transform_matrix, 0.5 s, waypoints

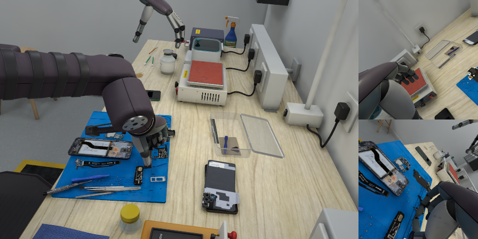R 688 -128 28, 21 4 -98, -10 100 2, 0, tips 17 29 122, 17 51 123, 7 37 66, -9 37 57, -23 36 52. L 637 228 212, 0 0 -100, -100 0 0, 114, tips 15 24 137, 21 -109 141, 4 -109 140, -13 -110 136, -28 -111 118. Camera 788 -690 513, -5 84 -53, 99 11 7
right matrix: -0.974 -0.098 0.206 0.688 -0.092 0.995 0.039 -0.128 -0.209 0.019 -0.978 0.028; gripper: 0.000; thumb: 0.017 0.029 0.122; index: 0.017 0.051 0.123; middle: 0.007 0.037 0.066; ring: -0.009 0.037 0.057; little: -0.023 0.036 0.052
left matrix: -0.001 -1.000 -0.002 0.637 -1.000 0.001 0.000 0.228 0.000 0.002 -1.000 0.212; gripper: 0.114; thumb: 0.015 0.024 0.137; index: 0.021 -0.109 0.141; middle: 0.004 -0.109 0.140; ring: -0.013 -0.110 0.136; little: -0.028 -0.111 0.118

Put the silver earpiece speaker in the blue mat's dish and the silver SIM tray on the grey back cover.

right matrix: -0.995 -0.096 0.042 0.689 -0.095 0.995 0.028 0.048 -0.044 0.024 -0.999 0.038; thumb: 0.017 0.036 0.119; index: 0.018 0.045 0.119
left matrix: -0.002 -1.000 -0.001 0.637 -1.000 0.002 0.000 0.228 0.000 0.001 -1.000 0.212
